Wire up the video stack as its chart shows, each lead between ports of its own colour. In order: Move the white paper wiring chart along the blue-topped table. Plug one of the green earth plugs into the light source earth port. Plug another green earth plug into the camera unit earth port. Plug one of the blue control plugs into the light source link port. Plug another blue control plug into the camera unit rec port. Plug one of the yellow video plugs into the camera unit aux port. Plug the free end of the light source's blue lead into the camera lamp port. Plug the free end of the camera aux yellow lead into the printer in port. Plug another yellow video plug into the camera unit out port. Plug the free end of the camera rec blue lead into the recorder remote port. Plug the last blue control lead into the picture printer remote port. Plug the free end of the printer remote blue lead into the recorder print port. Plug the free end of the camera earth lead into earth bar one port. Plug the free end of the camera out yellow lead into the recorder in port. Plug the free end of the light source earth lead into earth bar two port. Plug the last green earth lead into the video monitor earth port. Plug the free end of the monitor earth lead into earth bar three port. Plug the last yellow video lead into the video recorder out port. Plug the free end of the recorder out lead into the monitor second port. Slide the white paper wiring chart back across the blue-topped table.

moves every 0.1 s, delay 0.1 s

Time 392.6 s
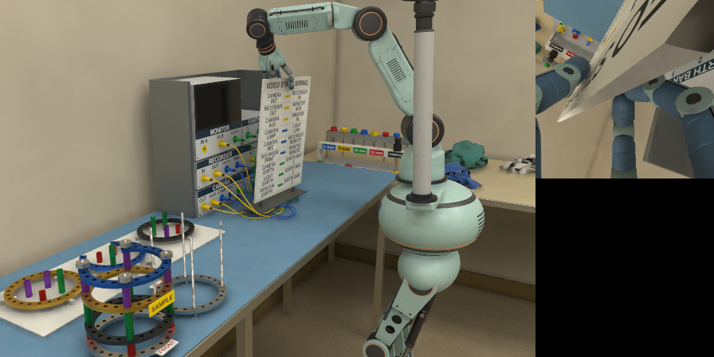C516 R513542697530581551414500551021t500461651i508504645m493503645e581493659

Rt500525495
Rt500525493
Rt500522492
Rt500520492
Rt500520492i500498500m500498500
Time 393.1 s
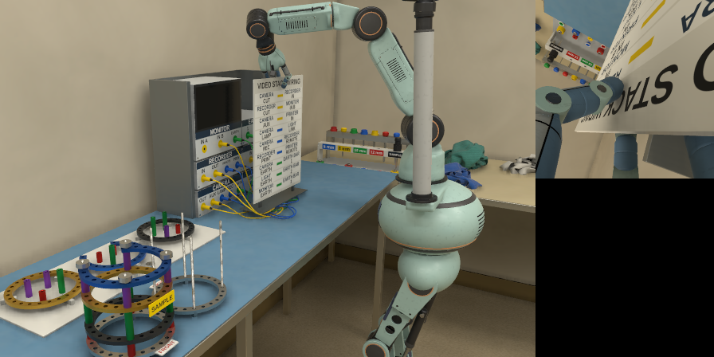C516 R513542697530581551414500551005t500492646i508508647m491507647e581493659

Rt500520491i500493500m500494500
Rt500521488i500488498m500489499
Rt500521486i500483496m501484497
Rt500520484i499482494m502481495
Rt500519483i497481493m504481493
hold
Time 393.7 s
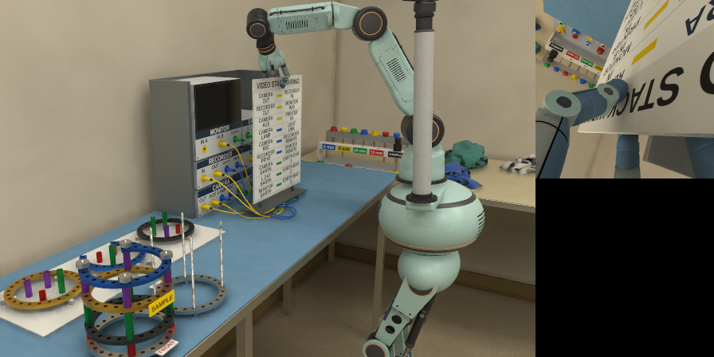C516 R513542696530581551414500551004t500494646i509508647m491508648e581493659

hold
hold
R500498499
R501495499
R502490498
R502486498
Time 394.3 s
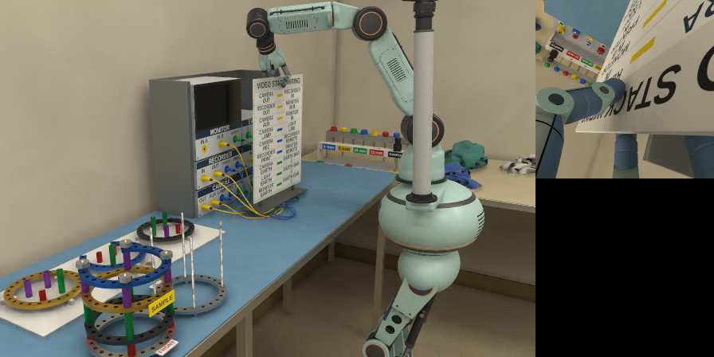C516 R513541696530581551414500551003t500492645i509507647m492506647e581493659

R502483497500499500500
R503480497
R502480497
R502483497
R501488498
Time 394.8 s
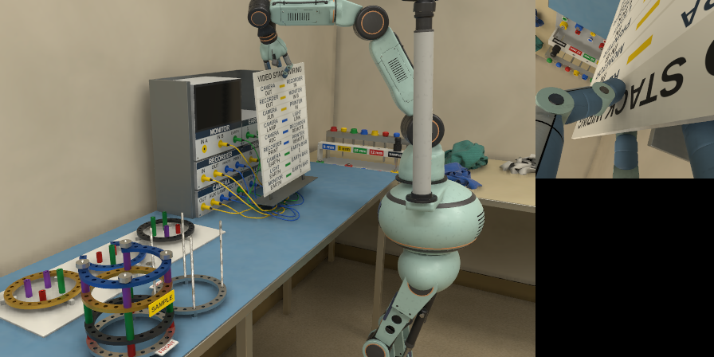C516 R514532695529581551413500550003t500493645i509506647m492506647e582492659

R501492498
hold
R501497499
hold
hold
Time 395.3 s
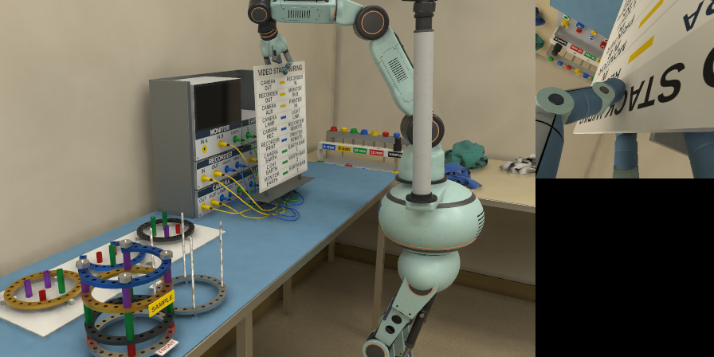C516 R515530695529581551413500550003t500493645i509506647m492506647e582492658

hold
hold
hold
hold
hold
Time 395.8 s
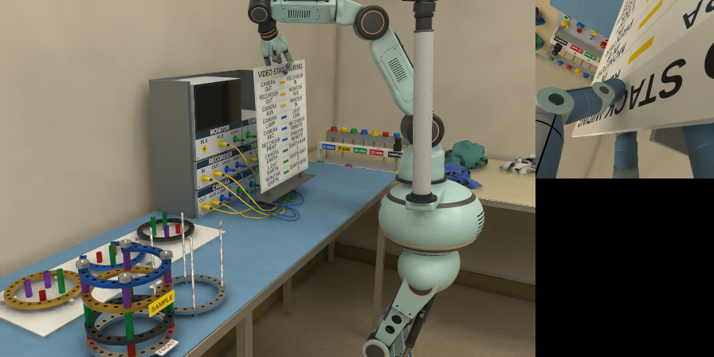C516 R515530695530581551413500550003t500493645i509507647m492506647e582492658

hold
hold
hold
B499500500
B491500500
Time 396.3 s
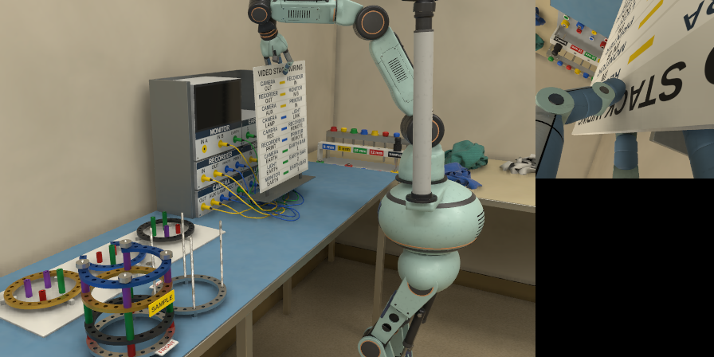C516 R515530695530581551413500550003t500493645i509507647m492506647e582492658

B478500500
B464500499
B452501499
B444501499
R502497498500499500500 B441501499
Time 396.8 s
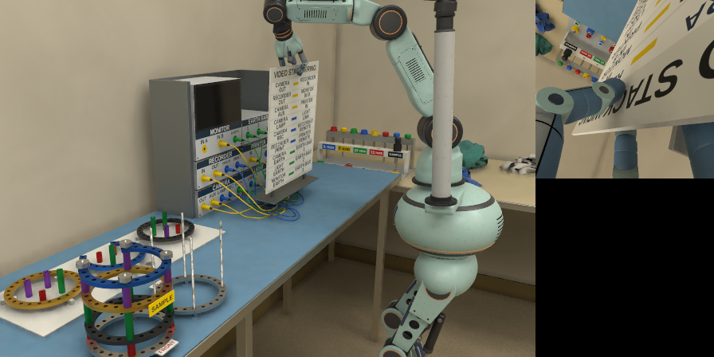C516 R530530686530581551414500550004t500492645i509507647m492506647e594492651

B442501499
B449500500
B457500500
B470500499
B484500499
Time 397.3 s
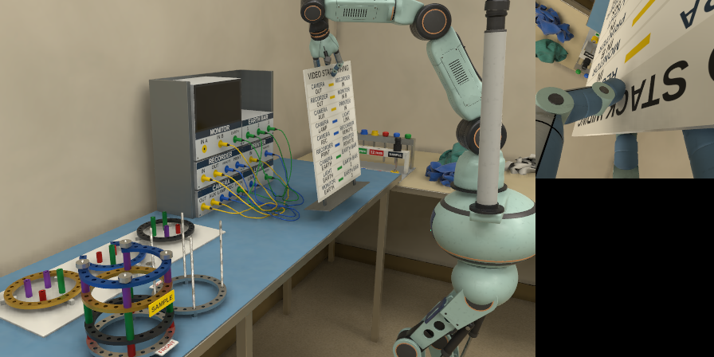C516 R556530672529581551413500550003t500493645i509506647m492507647e621492637

hold
hold
hold
hold
hold
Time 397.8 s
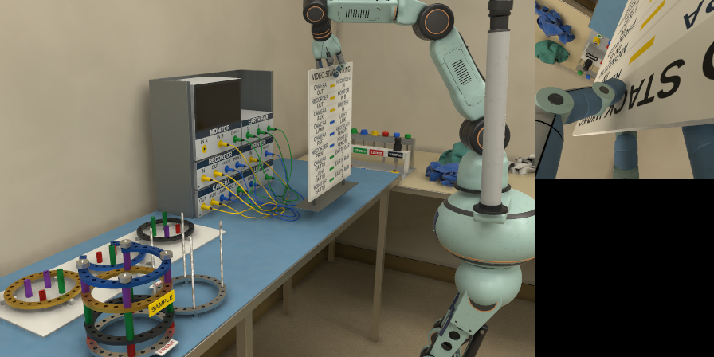C516 R556531672530581551413500550003t500492645i509507647m492506647e624492635

hold
hold
hold
hold
R501499498
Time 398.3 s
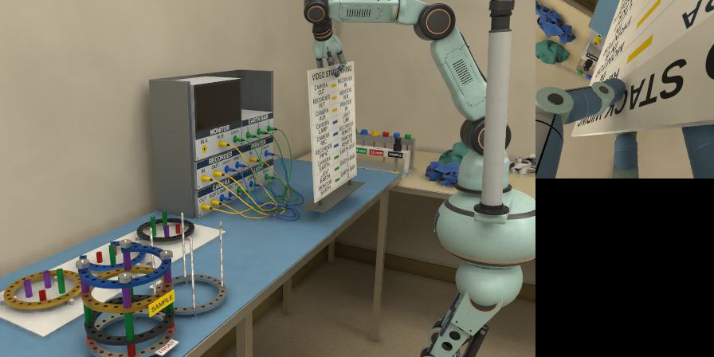C516 R557530671530581551413500550003t500492645i509506647m492506647e624492635

R501501496
R501503493500499500500
R501505491
R502506490500499500500
R502507489500498500500
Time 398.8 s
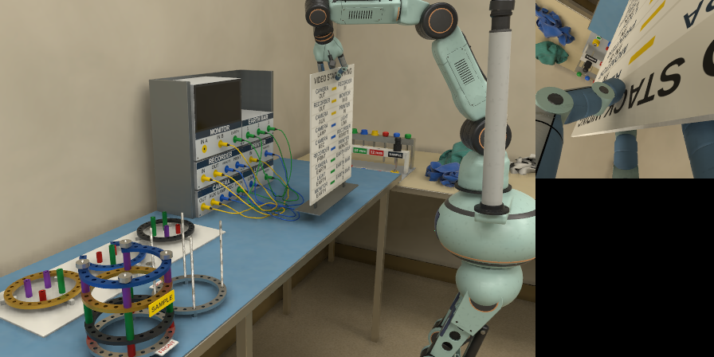C516 R557533668529581551413500549003t500492645i509506647m492506647e625491634

R502508489
R503509490499499500500
R502509492
R501507495
R501506497
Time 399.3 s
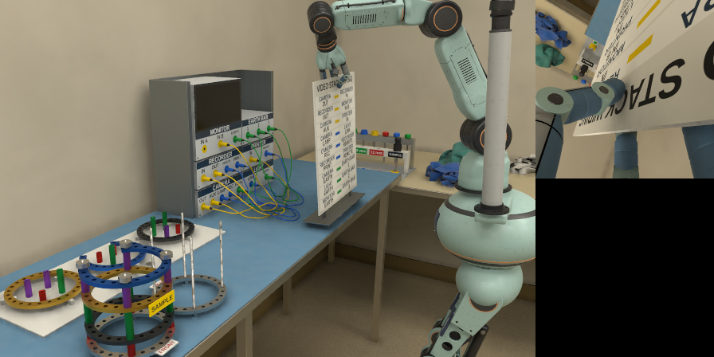C516 R558539664528581552412500547003t500492645i509506647m492506647e627490632

R500505499
R501503501500499500500
R502502502
R504502504
R506502505
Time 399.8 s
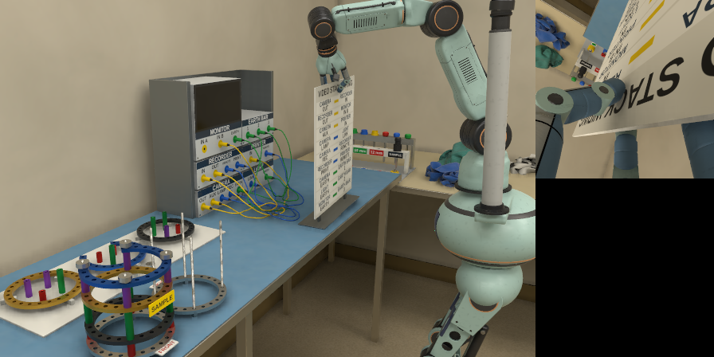C516 R558542664527581552411500546003t500492645i509506647m492506647e628490632

R506502505
R505501505
R503499503
hold
R500498499
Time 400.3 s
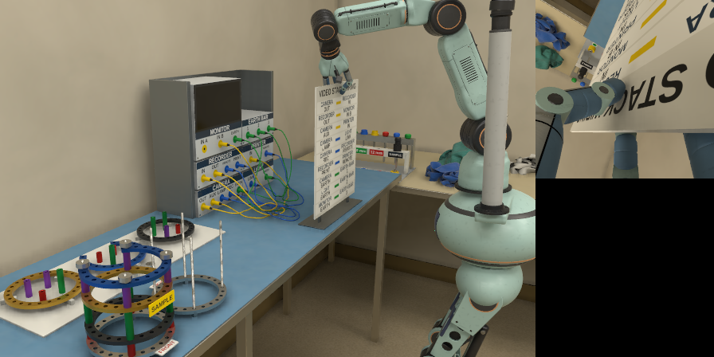C516 R561544667527581552411500546003t500492645i509506647m492506647e630489633

hold
hold
R502499499
R503500498
R504500498
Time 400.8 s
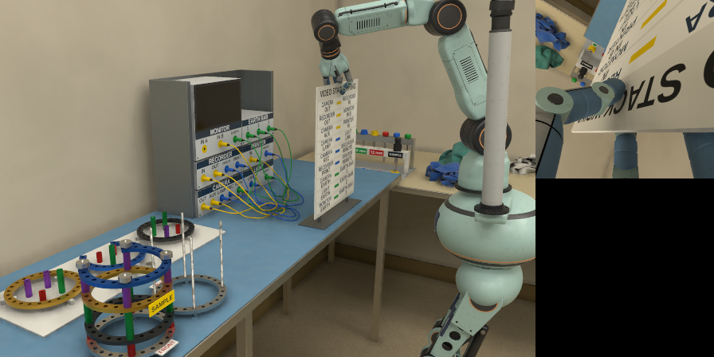C516 R561544667527581552411500546003t500492645i509506647m492506647e631488633

R504500498
R503500498
hold
hold
hold
Rt500488498i508505499m492505499
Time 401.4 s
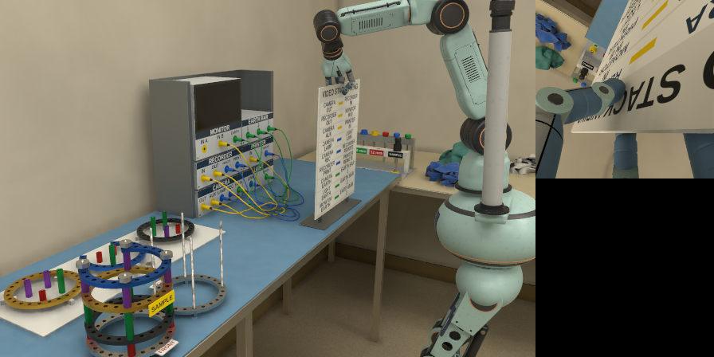C516 R563544666527581552411500546003t500492645i509507647m492506647e632488633

Rt500489498
Rt500490497i508505499m492505499
R500502500t500484500i508505498m490506500
Rt500479503i509504499m487507502
Rt500475503i514507501m485508502
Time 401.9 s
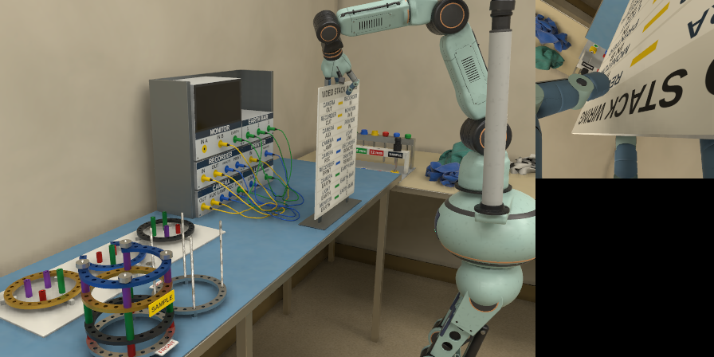C516 R563545666527581552411500546031t500475643i518512644m481512645e632488633

Rt500482503i517508503m485508502
Rt500490501i517509502m486507500
Rt500496501i513507501m488506499
hold
Rt500499500
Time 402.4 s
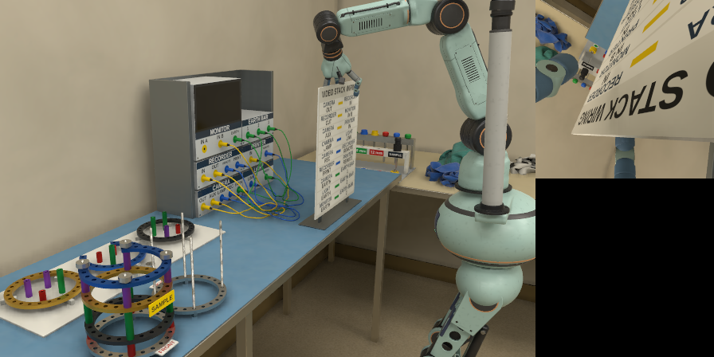C516 R563545666527581552411500546077t500452646i539523647m461523647e632488633

hold
Ri501500500
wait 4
R497486501
R496471502
R497461502499500502500
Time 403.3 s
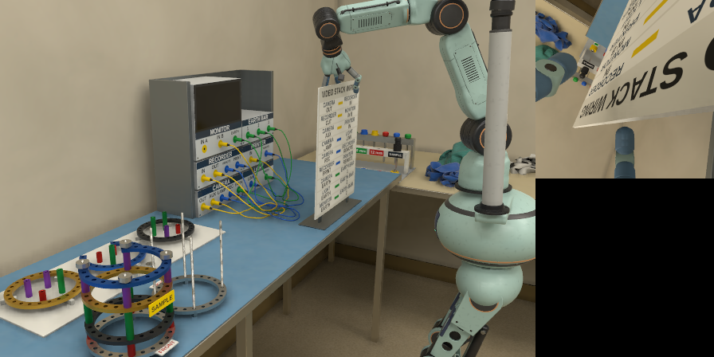C516 R562541666527581552411500546081t500452646i542524647m458524646e632488633

R500458501498499505500
R508463496496498510500
R517471491495496513500
R525485486493495516500
R528498483492496517500
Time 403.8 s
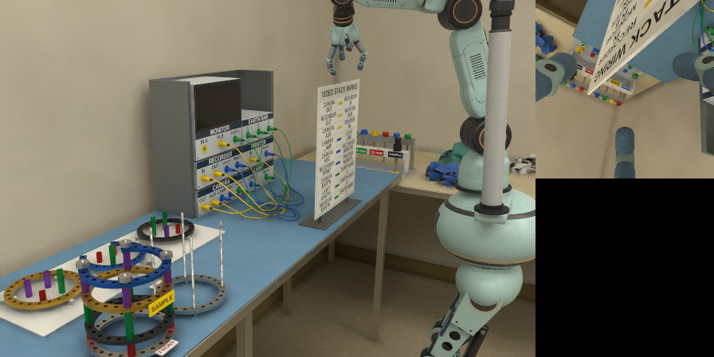C516 R566522664511588547410489543081t500452646i542524647m458524646e641484633

R530504482492497518500
R529509483491498519500
R523519486492498518500
R517531490493498516500
R507544496495498511500
